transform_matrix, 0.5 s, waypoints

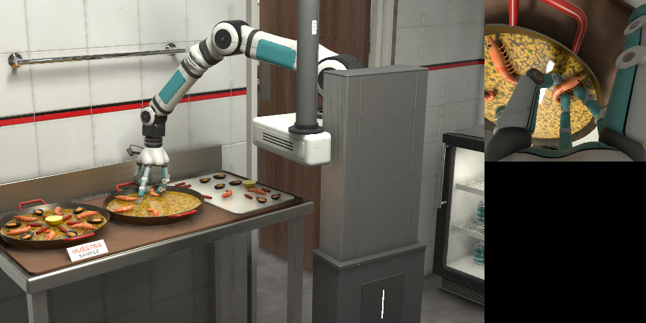R 626 338 45, -2 6 -100, -38 -92 -5, 29, tips 0 -23 147, 112 -36 130, 14 19 146, -12 18 146, -112 -36 130. Base. Camera -1373 1090 705, 85 -46 -26, -48 -88 0
matrix: 0.923 -0.384 -0.020 0.626 -0.382 -0.922 0.063 0.338 -0.043 -0.051 -0.998 0.045; gripper: 0.029; thumb: 0.000 -0.023 0.147; index: 0.112 -0.036 0.130; middle: 0.014 0.019 0.146; ring: -0.012 0.018 0.146; little: -0.112 -0.036 0.130
base: 0.000 0.000 0.000

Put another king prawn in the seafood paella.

matrix: 0.877 -0.481 -0.009 0.603 -0.480 -0.876 0.053 0.282 -0.033 -0.042 -0.999 0.080; gripper: 0.036; thumb: 0.000 -0.026 0.147; middle: 0.015 0.021 0.147; ring: -0.016 0.021 0.146; little: -0.112 -0.037 0.130
base: 0.000 -0.001 0.000
